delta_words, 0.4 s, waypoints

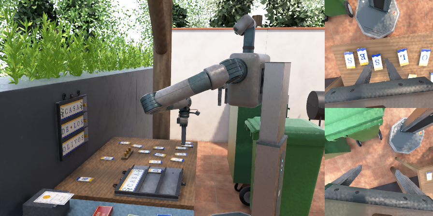R 483 331 2052, 0 100 0, -56 0 -83, 128. L 142 516 1612, 0 100 0, -14 0 -99, 46. Base. Camera 1367, 0 18 98, 100 -1 0

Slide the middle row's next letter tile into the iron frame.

R right 0 L right 30 down 10 away 64 tipaway 0 B500500500
